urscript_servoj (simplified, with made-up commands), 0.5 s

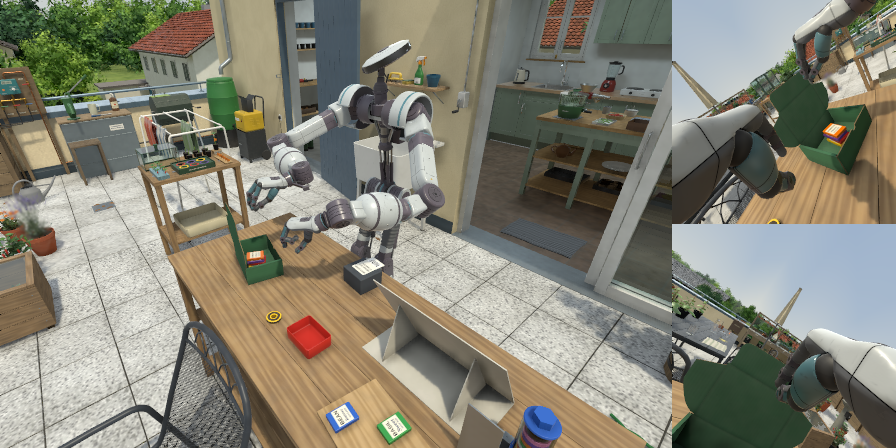R joints 75 19 -82 94 -7 -89 87, 821 41 287, 62 -17 -77, 74 -20 64, 0, tips 21 49 152, 30 64 155, 6 63 154. L joints 51 41 -29 74 91 -59 -48, 822 299 211, 24 -29 -93, -58 72 -37, 16, tips 21 -32 153, 23 -83 154, 9 -54 93. Torso joints 570. Base. Camera 1426 1260 934, -57 -66 -49, -75 66 -2
right: servoj([1.3114, 0.3294, -1.4259, 1.6457, -0.1143, -1.5604, 1.5230])
right: rq_move(255)
right: set_thumb([0.021, 0.049, 0.152])
right: set_index([0.030, 0.064, 0.155])
right: set_middle([0.006, 0.063, 0.154])
left: servoj([0.8908, 0.7140, -0.5114, 1.2961, 1.5825, -1.0235, -0.8322])
left: rq_move(221)
left: set_thumb([0.021, -0.032, 0.153])
left: set_index([0.023, -0.083, 0.154])
left: set_middle([0.009, -0.054, 0.093])
set_torso([0.570])
set_base([0.000, 0.000, 0.0000])

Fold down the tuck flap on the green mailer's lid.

right: servoj([1.3955, 0.3045, -1.3422, 1.4647, 0.0408, -1.4217, 1.4141])
right: set_thumb([0.022, 0.051, 0.151])
right: set_index([0.030, 0.062, 0.154])
left: servoj([0.8925, 0.7142, -0.5110, 1.2963, 1.5821, -1.0234, -0.8322])
left: rq_move(220)
left: set_thumb([0.021, -0.033, 0.153])
left: set_index([0.023, -0.084, 0.155])
set_base([0.000, 0.000, -0.0002])
